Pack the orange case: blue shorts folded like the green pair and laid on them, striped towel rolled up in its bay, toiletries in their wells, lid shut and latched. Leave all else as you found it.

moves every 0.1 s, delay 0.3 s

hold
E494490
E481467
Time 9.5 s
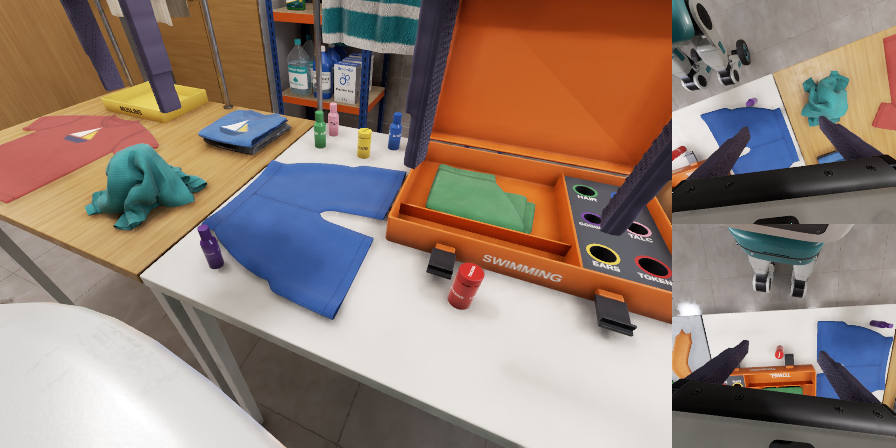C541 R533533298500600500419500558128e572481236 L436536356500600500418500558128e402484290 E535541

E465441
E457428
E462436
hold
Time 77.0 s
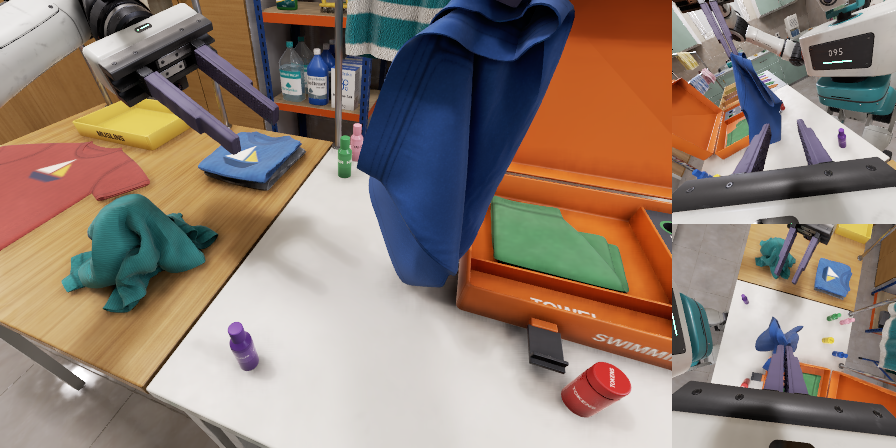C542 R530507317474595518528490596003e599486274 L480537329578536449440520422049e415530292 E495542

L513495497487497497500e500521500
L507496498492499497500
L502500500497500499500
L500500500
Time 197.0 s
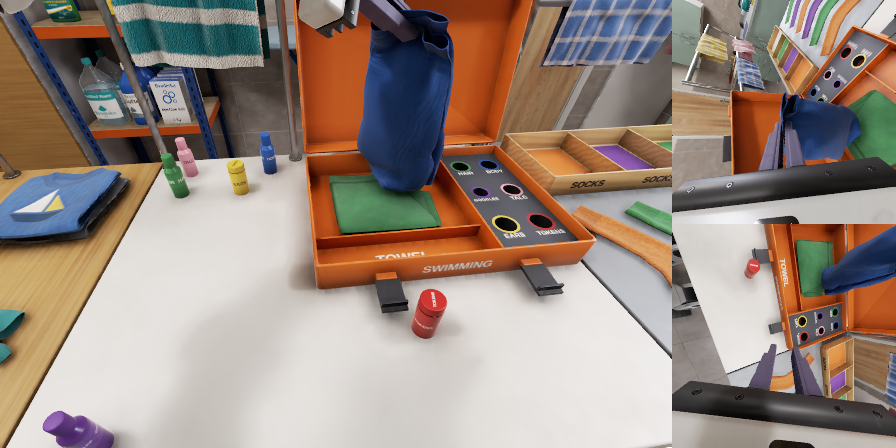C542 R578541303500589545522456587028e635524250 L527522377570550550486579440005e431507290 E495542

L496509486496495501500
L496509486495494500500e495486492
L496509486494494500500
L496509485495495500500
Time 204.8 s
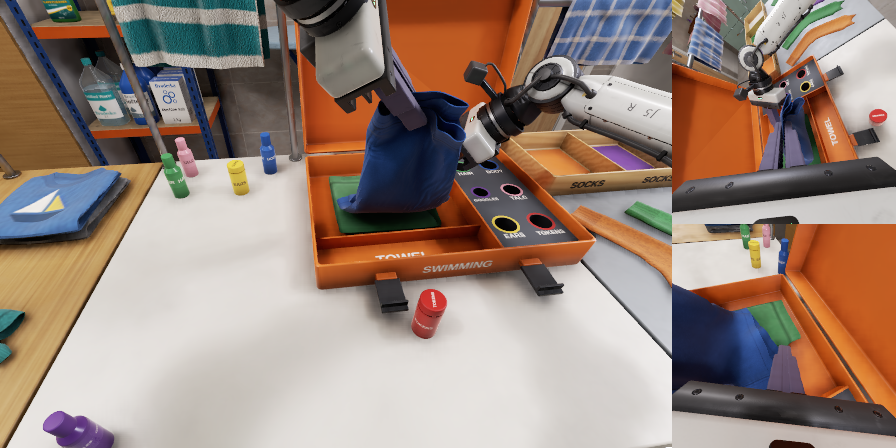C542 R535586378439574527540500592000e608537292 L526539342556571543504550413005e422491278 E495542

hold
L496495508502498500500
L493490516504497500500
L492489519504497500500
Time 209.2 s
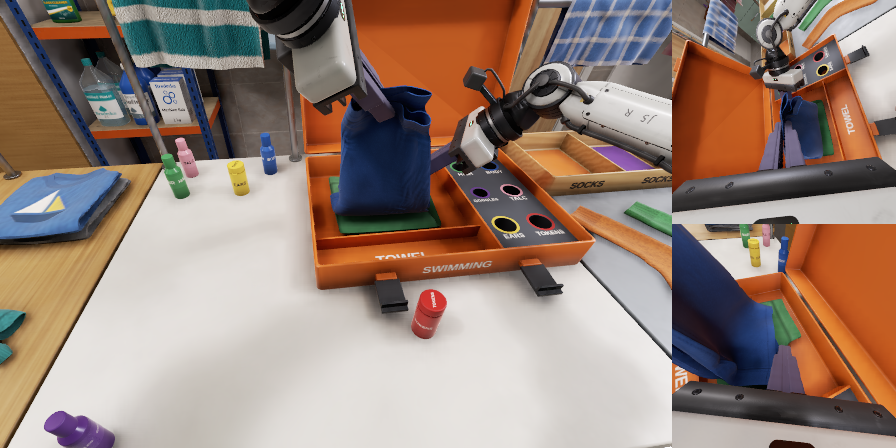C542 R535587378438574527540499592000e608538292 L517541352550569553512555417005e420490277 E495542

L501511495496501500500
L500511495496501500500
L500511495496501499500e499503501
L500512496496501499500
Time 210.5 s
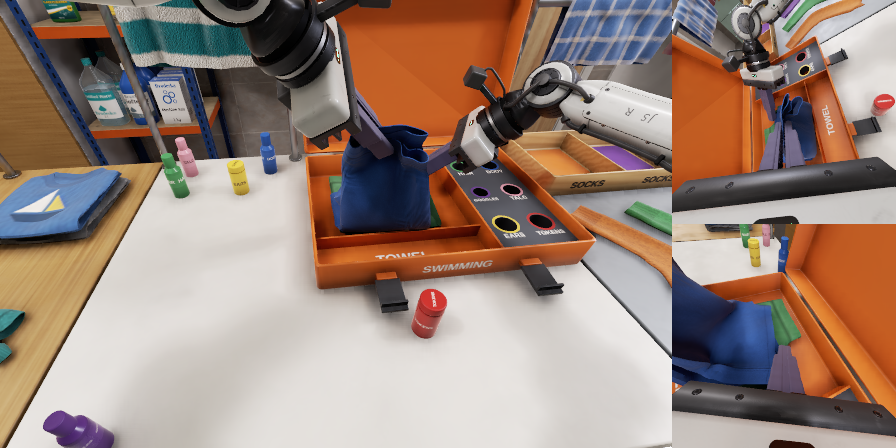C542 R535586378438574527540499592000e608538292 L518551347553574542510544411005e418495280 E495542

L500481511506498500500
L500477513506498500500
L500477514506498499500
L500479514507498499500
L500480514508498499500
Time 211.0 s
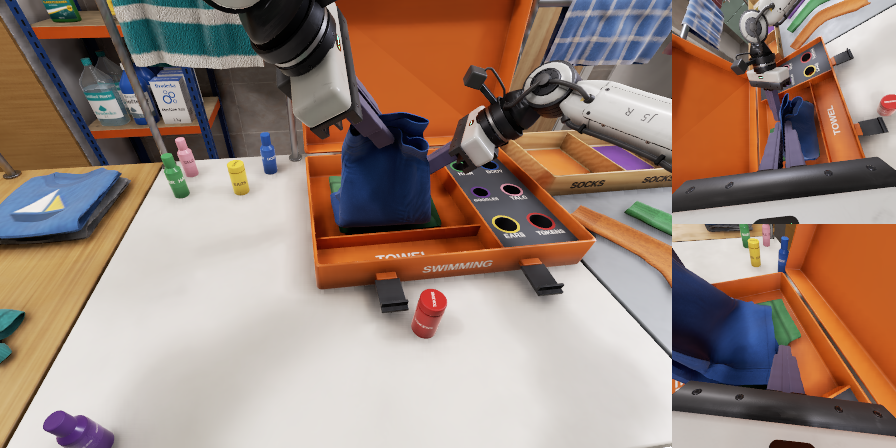C542 R535586378438574527540499592000e608538292 L518548348553572545511547412005e419493279 E495542

L500481515507498500500
L500482515507498500500e506492496
L500484514506498499500e505494497
L500486514504498499500e505498500
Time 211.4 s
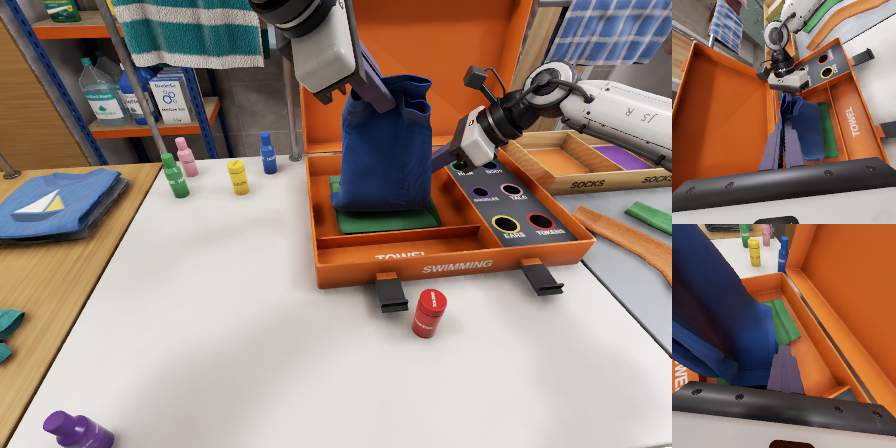C542 R535586378438574527540499592000e608538292 L518537355552566555514557419005e420491277 E495542

L499486514503498499500e505500502
L500487514502498499500e505500502
L500487514503498499500e506500502
L500488514503499499500e506501502
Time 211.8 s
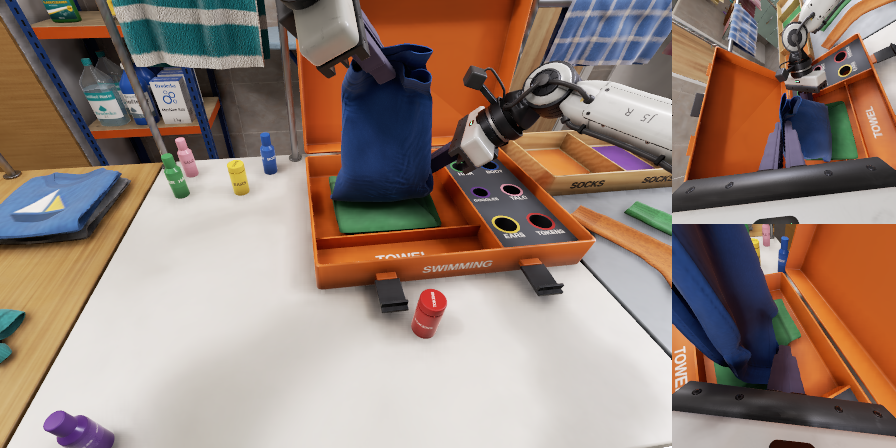C542 R535587378438574527540499592000e608538292 L518530362550561562517563424005e423489277 E495542

L499489515503499499500e506501502
L499490516503498499500
L499491515503498499500
L500492514503498499500
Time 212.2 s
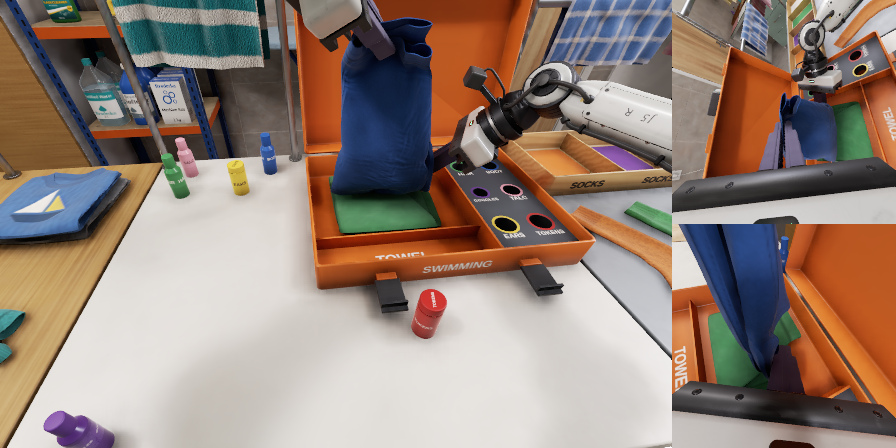C542 R535587378438574527540499592000e608538292 L517524368549558565519565427005e425489278 E495542

L499495509
hold
L500499500501500499500
hold
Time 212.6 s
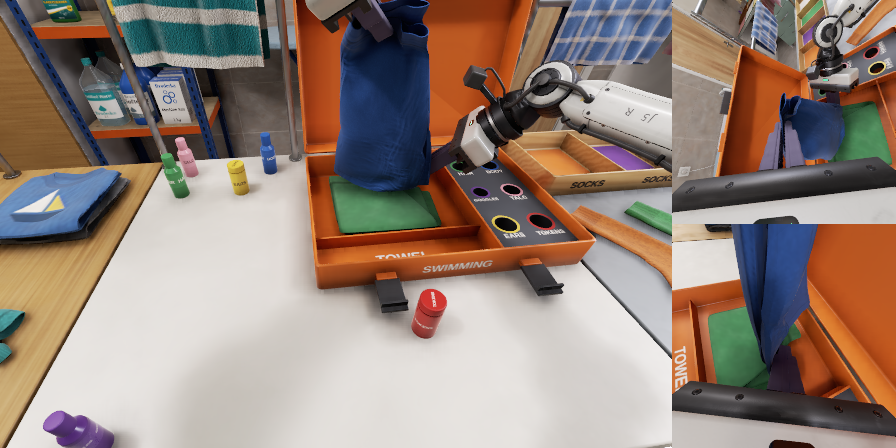C542 R535586378438574527540499592000e608538292 L517520374548555568522568430005e428490279 E495542

hold
hold
hold
hold
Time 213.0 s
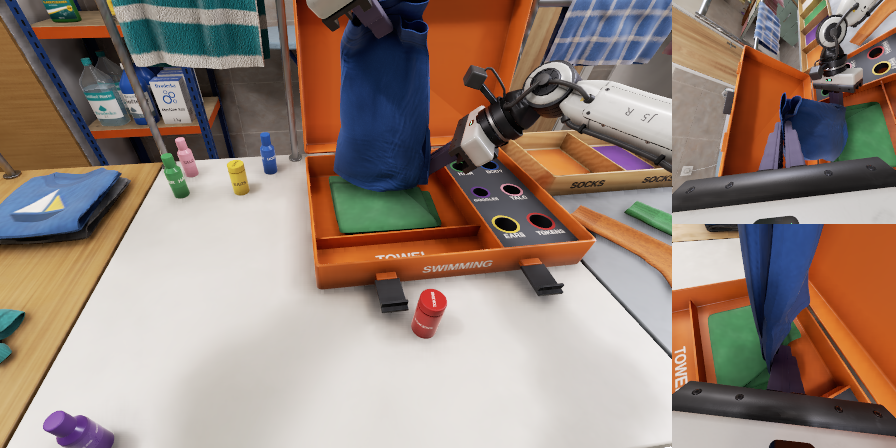C542 R535586378438574527540499592000e608538292 L517520375549554569522568430005e428491279 E495542

hold
hold
hold
L500500501
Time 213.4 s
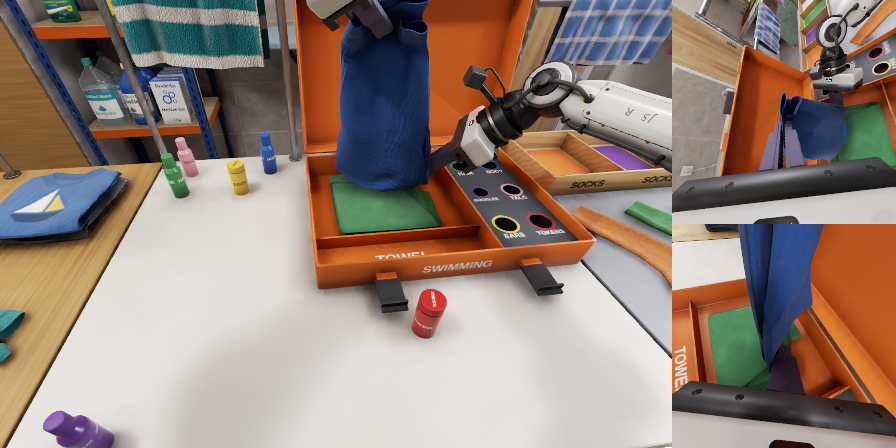C542 R535586378438574527540500592000e608538292 L517520375549554569522568430005e428491279 E495542

hold
L500501500
L498505497
L497509495
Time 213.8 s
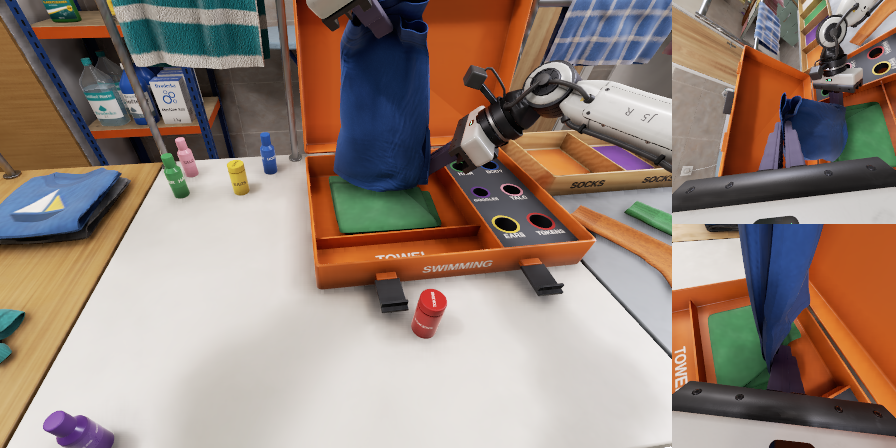C542 R535586378438574527540499592000e608538292 L517520375549554569522568430005e428491280 E495542

L498510495
L499509494
L499509492499500501500
L500508491498501501500
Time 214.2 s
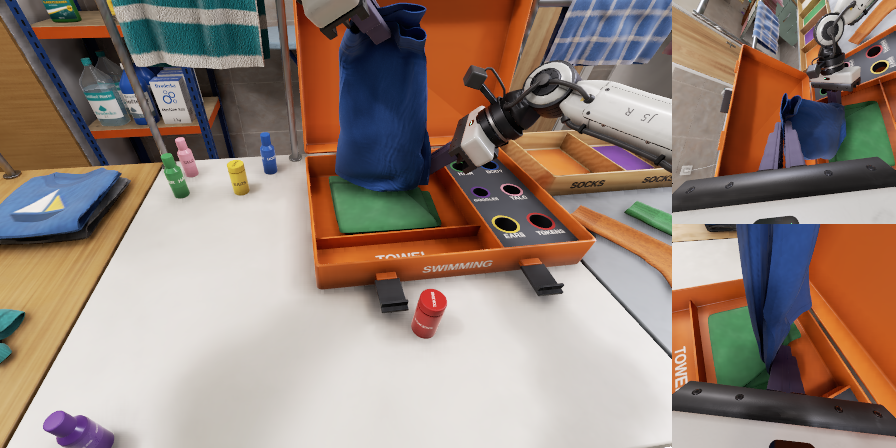C542 R535586378438574527540499592000e608538292 L516522374549554569522568431005e426490279 E495542

L500508491498501500500
L500508489498501500500
L501507488498501500500
L502507488498501500500e498495496
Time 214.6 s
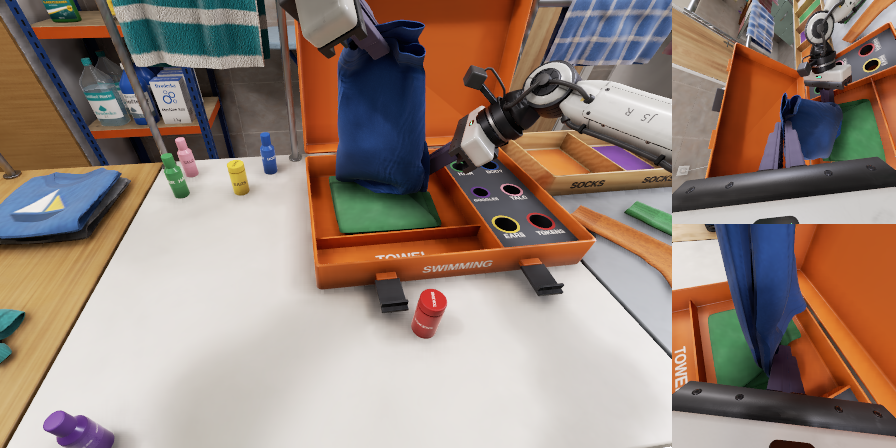C542 R535586378438574527540499592000e608538292 L516526370549555568521568429005e424490278 E495542

L501507489498501501500
L501506489497501501500
L501507488496501500500
L502508487496502501500
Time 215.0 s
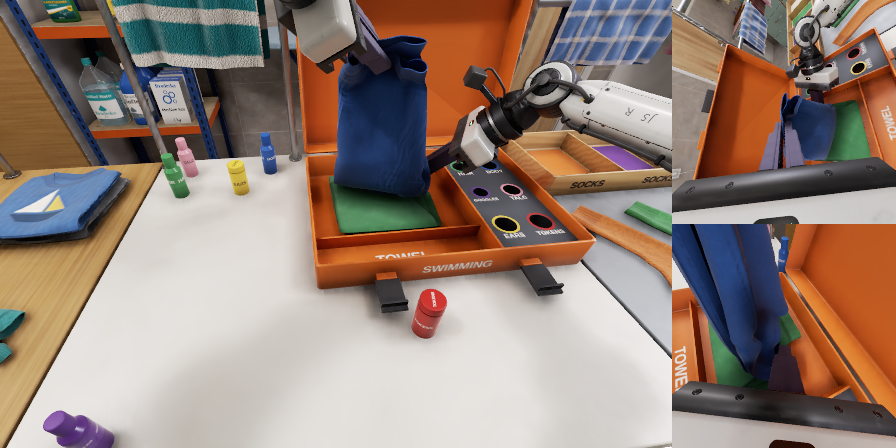C542 R535587378438574527540499592000e608538292 L516529365550557565520566427005e423489277 E495542

L503509486496502501500
L503508486496502501500
L502507487496502501500
L502508488495502501500
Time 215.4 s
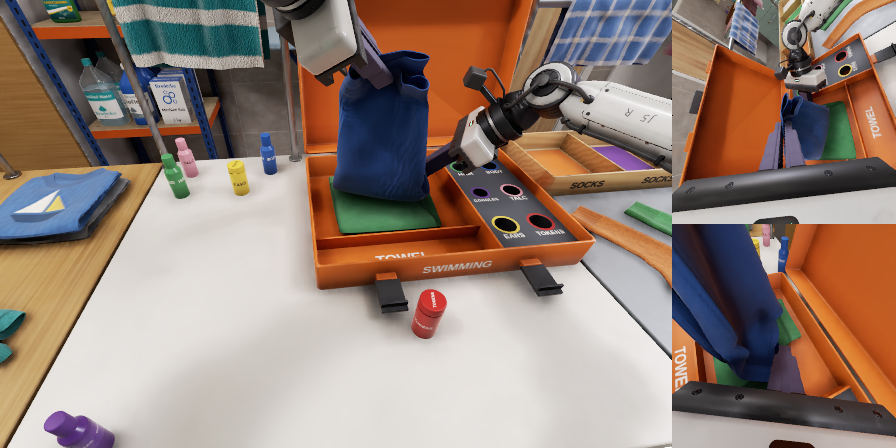C542 R535587378438574527540499592000e608538292 L517533359550561561517562424005e421489276 E495542

L502509489495502501500
L501509491496502501500
L501510493496502500500
L501510495496501500500
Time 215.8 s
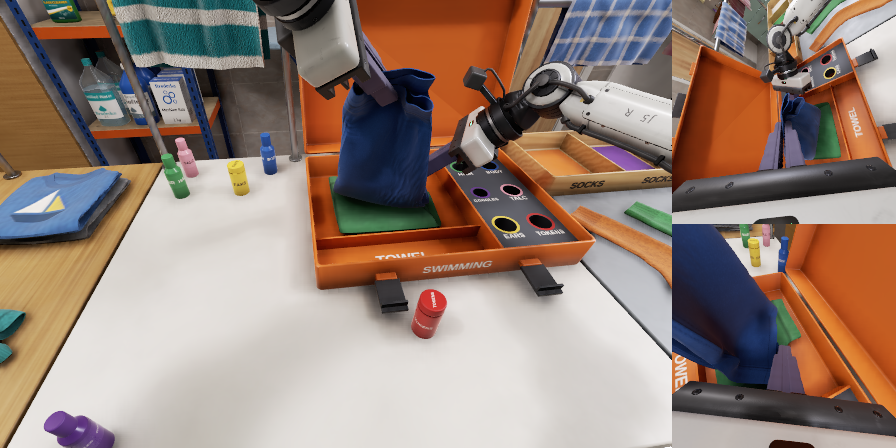C542 R535587378438574527540499592000e608538292 L518536353551566555514557419005e420489276 E495542

L501510495497501500500e500501500
L501511495497501500500
L500512496497500500500
L500512497496500500500
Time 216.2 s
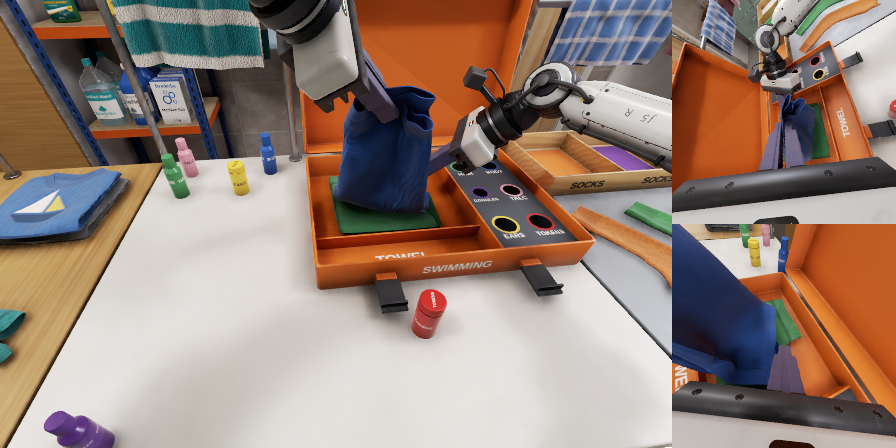C542 R535587378438574527540499592000e608538292 L518540350552569550512552416005e419491277 E495542

L500512497496501500500
L500513497497501500500
L499513498497501499500
L499512499497501499500
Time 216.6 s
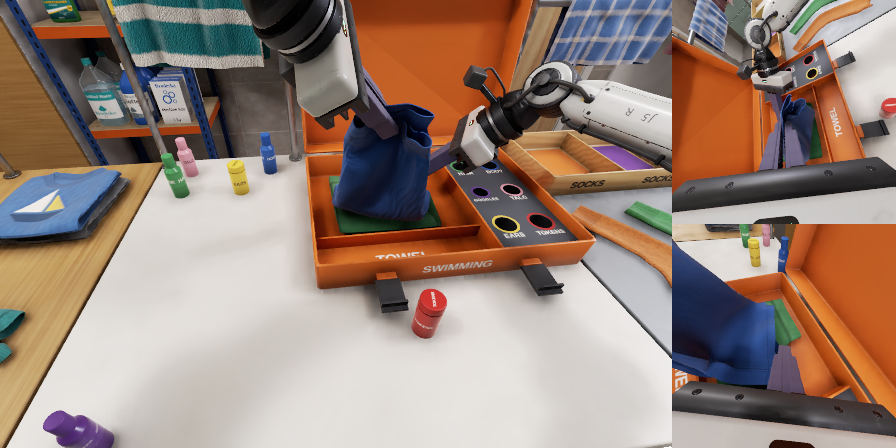C542 R535586378438574527540499592000e608538292 L519545348552572547511548413005e419492278 E495542

L500507499498500500500
hold
hold
hold
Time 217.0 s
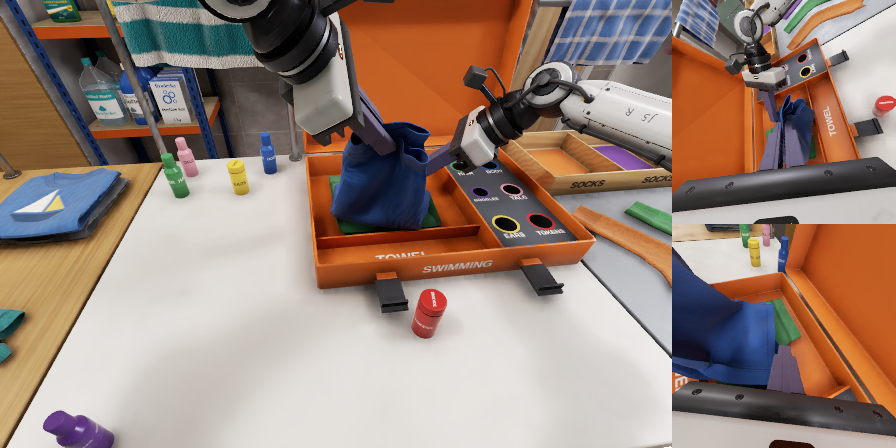C542 R535586378438574527540499592000e608538292 L518551347553573543510544411005e418495280 E495542

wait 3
R501499501
R503494503
R506490504
R507488503
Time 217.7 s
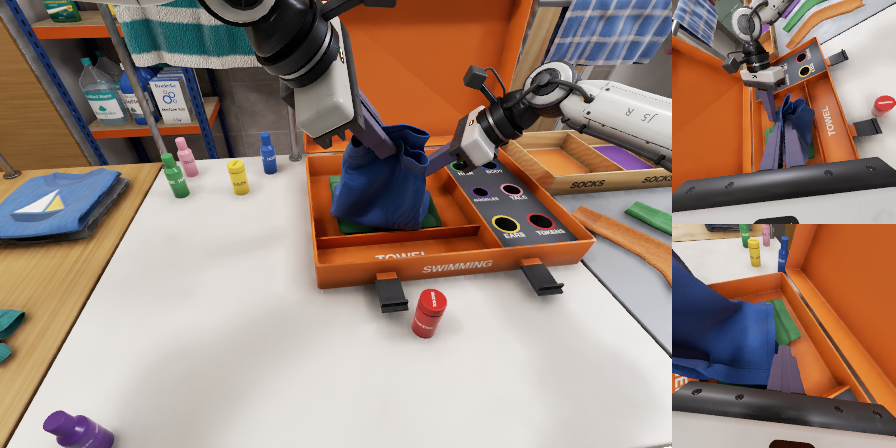C542 R535586378438574527540499592000e608538292 L518551347553574542510544411005e419495280 E495542

R508487502
R509486501 L500500501
R513484500e503489498 L499496503503499500500
R517483498e505490497 L499491507505498500500
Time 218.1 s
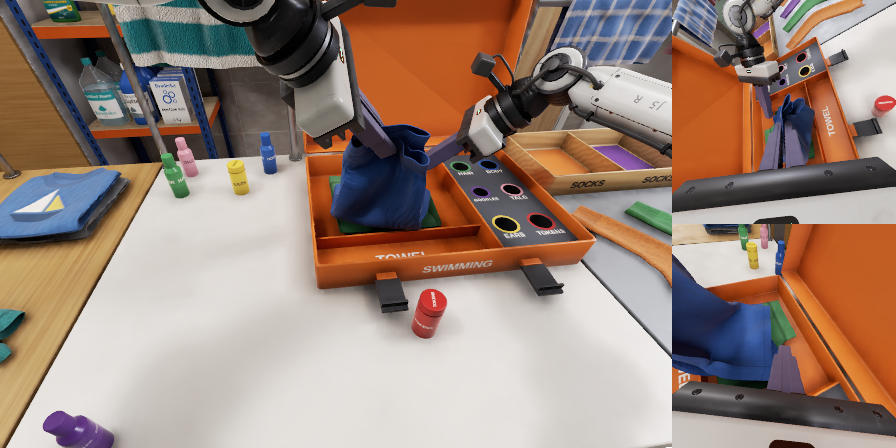C542 R537582380439574527540500592000e608536292 L519551347553574542510544411005e419495280 E495542

R521480496e508493494 L500483511506498499500
R524479495e509491492 L500479514507498499500
R524479494e509493492 L499476517507498500500
R523482494e508495492 L498474519507498500500
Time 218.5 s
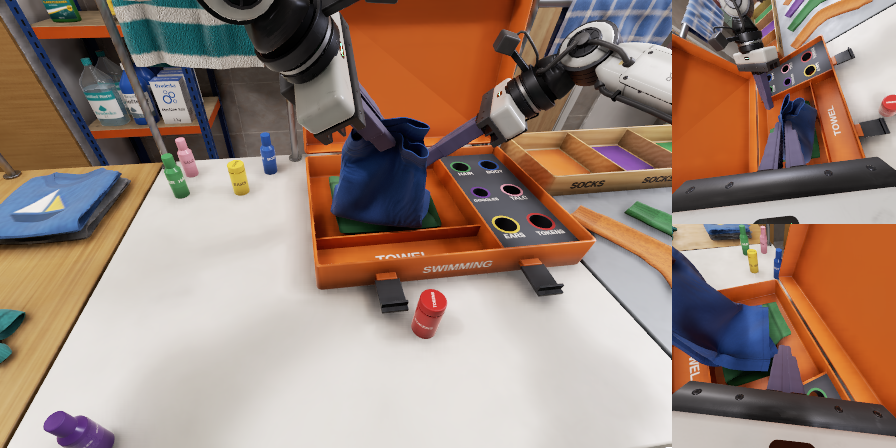C542 R544575379439574527540500592000e609533291 L518548349552571547512549413005e419494279 E495542

R518487495 L498475519507498499500
R512491497 L498478518507498499500
R505495499 L499481517506498499500
R502499499 L499484517505498499500
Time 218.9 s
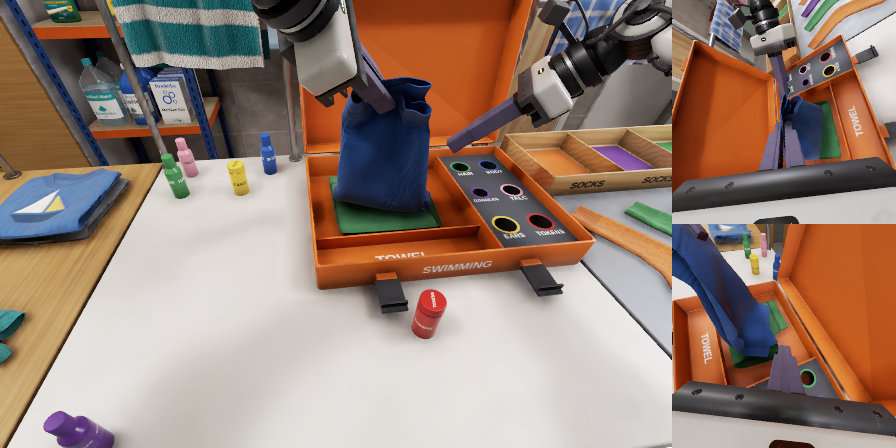C542 R554566377439574527540499592000e613530287 L518538357551566556514557419005e421491278 E495542

L498486518504498499500e506498501
L498486519504498499500e507499502
L498487518504498499500e506501502
L498489515503498499500e505501502
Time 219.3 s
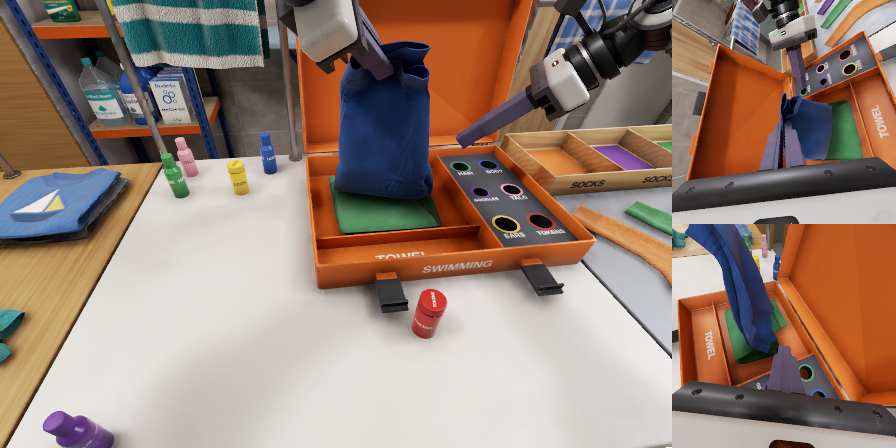C542 R557564376439574527540500592000e614529286 L517530364550560562517563425005e423490278 E495542

L498491512503498498500
R499500500 L499494508504498499500
hold
L500499501
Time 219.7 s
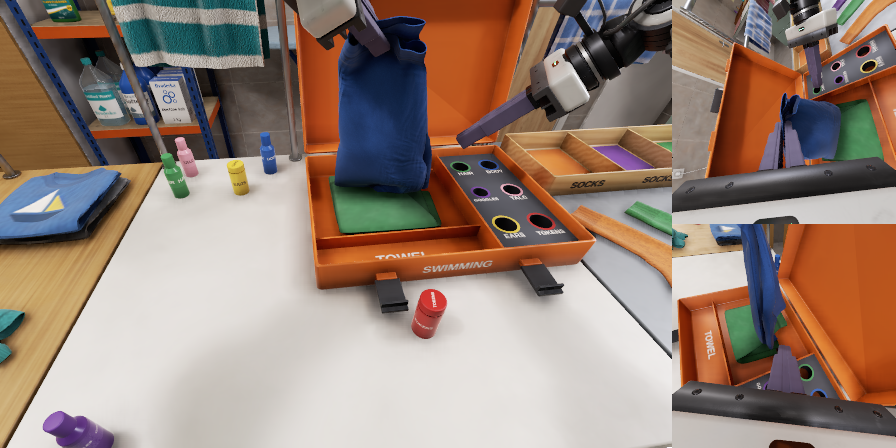C542 R557564376439574527540500592000e614529286 L516524372549557566520566428005e426491279 E495542

hold
hold
L500502499
L499505499
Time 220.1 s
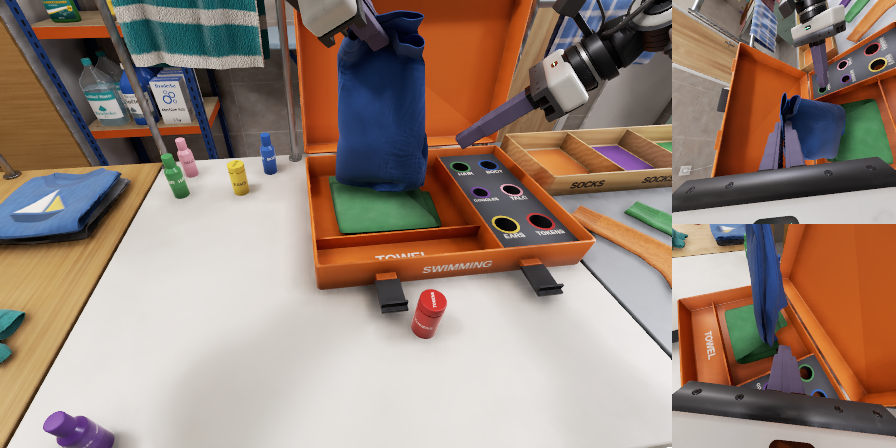C542 R556565376439574527540500592000e614529286 L516524373548555568522568430005e426490279 E495542

L498507499
L499509497
L500508495
L501506493499500500500
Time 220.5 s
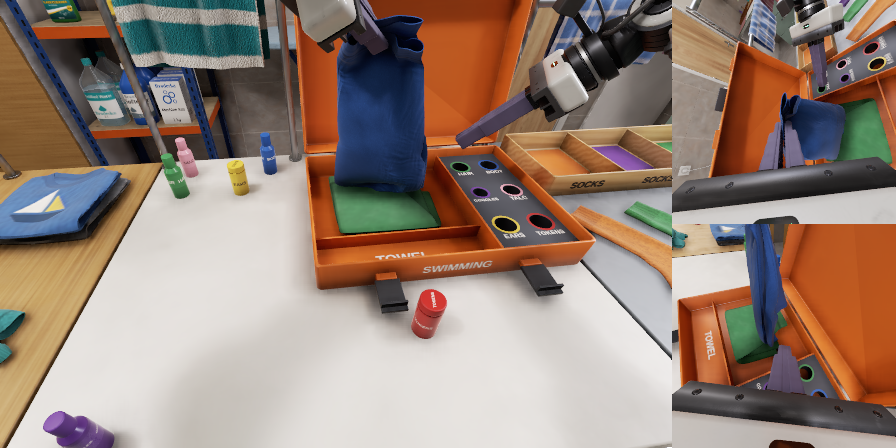C542 R556565376439574527540500592000e614529286 L516525373548555568521568430005e426491279 E495542

L501506491498501500500
L502506488498501500500
L503506485498501500500
L504506484498501500500e499494495
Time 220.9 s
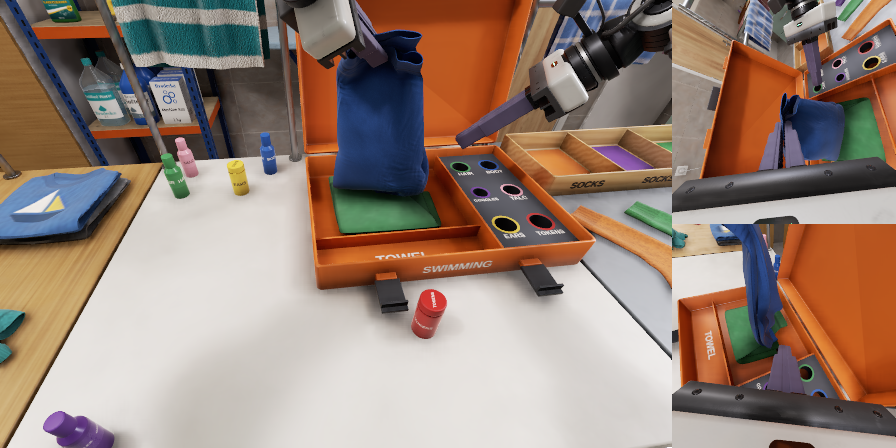C542 R556565376439574527540500592000e614529286 L516529370549555568521568429005e425490278 E495542

L503507485498501500500e499493494
L503506485498501501500
L503506484497502501500
L504506484496502501500
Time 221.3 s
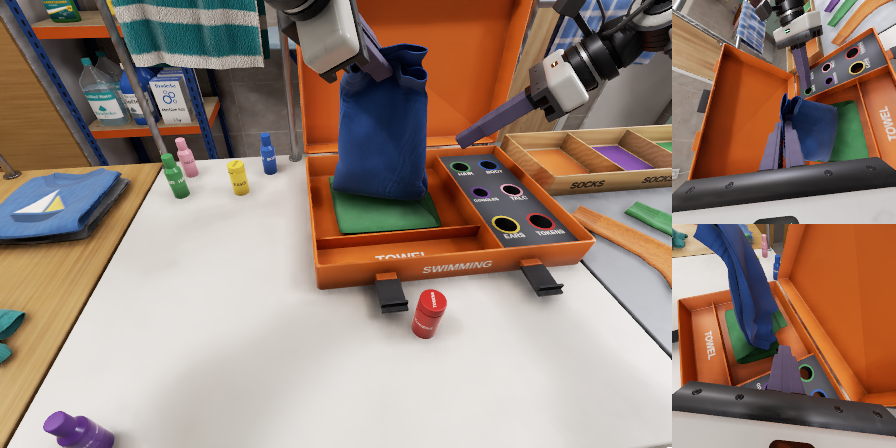C542 R556565376439574527540500592000e614529286 L517532364550557565520565427005e423489277 E495542

L505506483496502501500
L505505482496503501500
L505505482495503501500
L504507484495503501500
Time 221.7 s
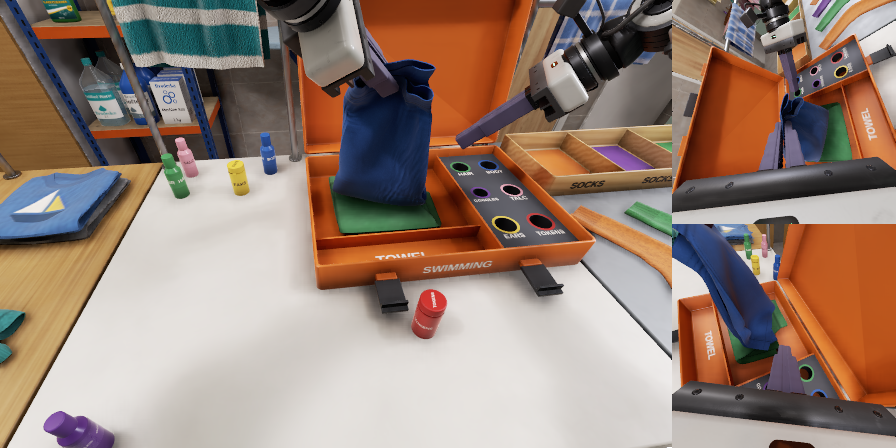C542 R556565376439574527540500592000e614529286 L519534357550561561517562423005e422487275 E495542

L504507488496503501500
L502507492496502501500
L501508495496501500500
L500509498496501500500
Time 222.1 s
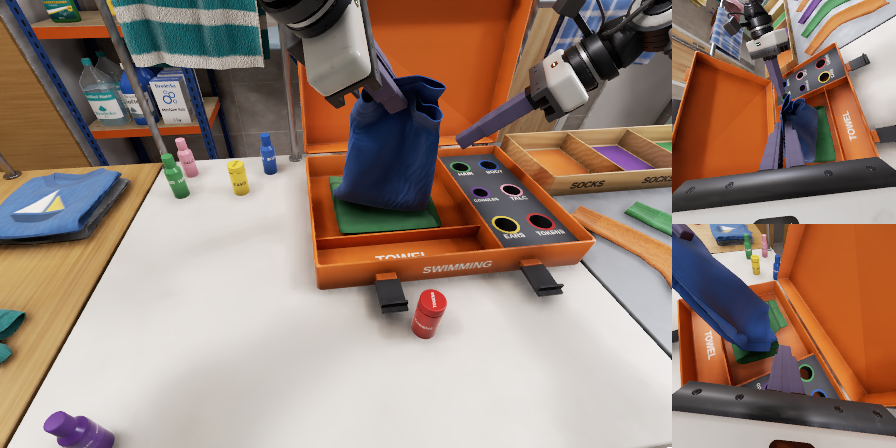C542 R556565376439574527540500592000e614529286 L521537350552566554513557419005e421488275 E495542

L499509499496501500500
L499510499497500500500
L499510499497500500500
L499511499497500500500e500503502
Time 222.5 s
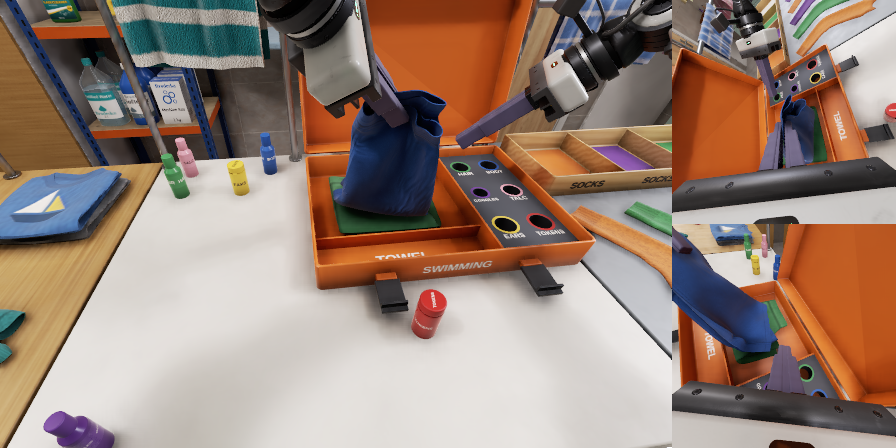C542 R556565376439574527540500592000e614529286 L521541348552569549511552415005e421490277 E495542

L498512499496500499500e500503502
L498513499496500500500e498505503
L497514499497500500500
L497512499497501500500
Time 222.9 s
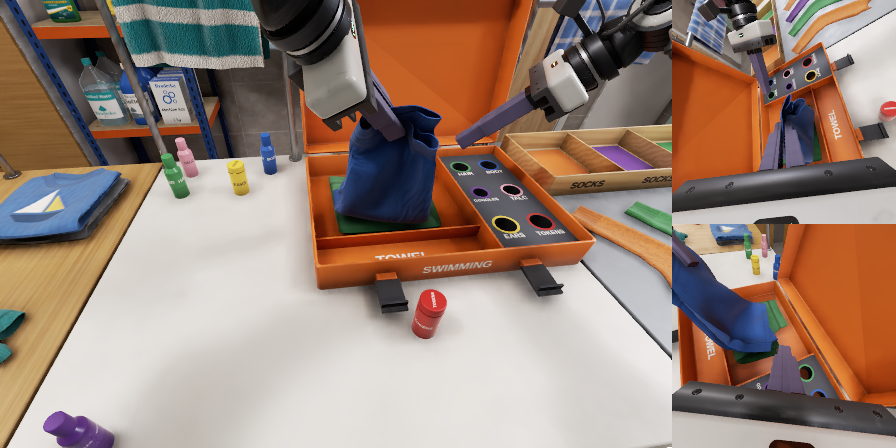C542 R556565376439574527540500592000e614529286 L521546347553572546511548413005e421492278 E495542

L498508499
hold
hold
hold
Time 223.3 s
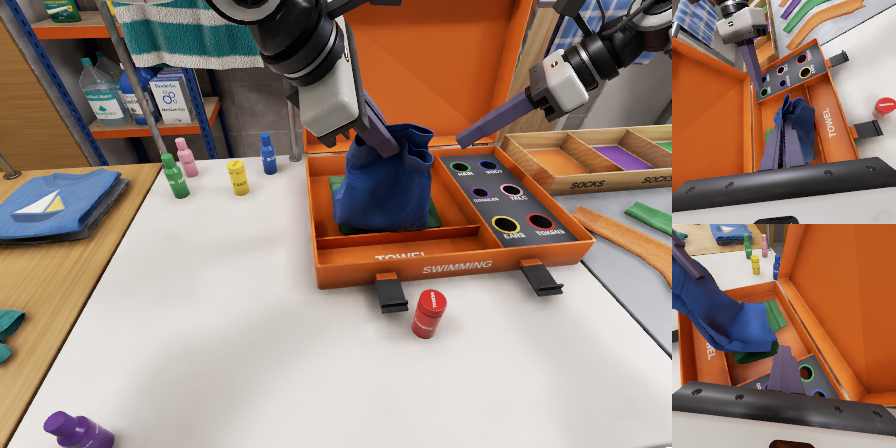C542 R556565376439574527540500592000e614529286 L519551347553574542510544411005e420495280 E495542

L498503506498500500500
L497507512497499500500
L497510513496500500500
L497510512496500500500
L497510512497500500500
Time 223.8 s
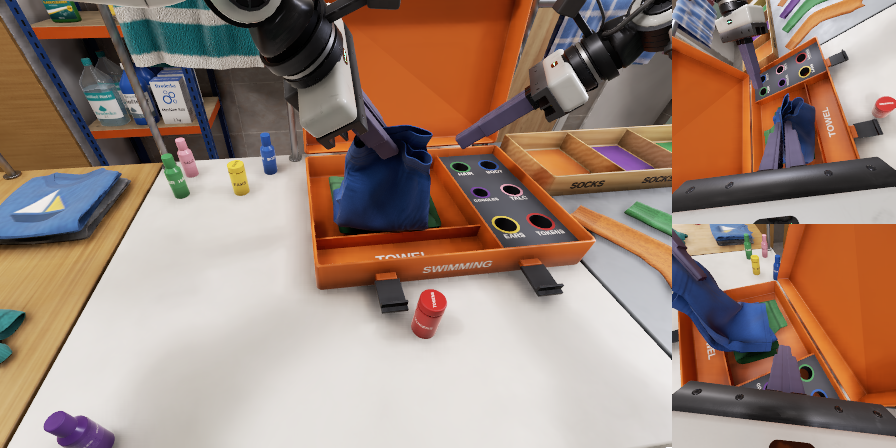C542 R556565376439574527540500592000e614529286 L519552348553574541510543410005e420496281 E495542

L497509512497500500500
L497509512496499500500
L497510512496499500500
L497510512497500500500
